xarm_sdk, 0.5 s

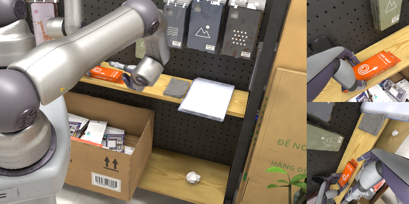R 379 343 91, -49 85 -22, 63 17 -75, 71, tips 17 -12 136, 28 114 138, 5 37 99, -11 31 88. L 298 507 24, 16 -13 -98, -61 -79 1, 54, tips 17 -15 137, 26 -86 138, 6 -86 138, -15 -85 134. Camera 71 -818 825, 29 76 -58, 95 -31 6
right.set_servo_cartesian([379.1, 342.5, 91.3, -106.1, -38.3, 40.2])
right.set_gripper_position(573)
right.move_thumb(16.5, -12.4, 135.7)
right.move_index(28.3, 114.0, 137.6)
right.move_middle(5.5, 36.5, 98.7)
right.move_ring(-10.9, 30.9, 88.3)
left.set_servo_cartesian([298.0, 507.1, 23.7, 179.6, -12.2, -37.6])
left.set_gripper_position(436)
left.move_thumb(17.1, -15.0, 136.8)
left.move_index(25.6, -85.7, 138.3)
left.move_middle(5.5, -85.7, 137.8)
left.move_ring(-14.8, -85.1, 133.6)

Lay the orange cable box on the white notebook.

right.set_servo_cartesian([396.8, 225.5, 119.4, -111.0, -40.0, 46.7])
right.move_thumb(16.4, -12.1, 135.7)
right.move_index(28.1, 113.5, 138.1)
right.move_middle(5.5, 37.1, 98.8)
right.move_ring(-11.0, 30.4, 89.0)
left.set_servo_cartesian([332.1, 471.3, 46.2, 179.6, -12.2, -33.5])
left.set_gripper_position(317)
left.move_thumb(17.1, -32.0, 134.8)
left.move_index(24.7, -75.1, 137.0)
left.move_middle(5.5, -81.1, 136.9)
left.move_ring(-14.9, -82.8, 132.9)
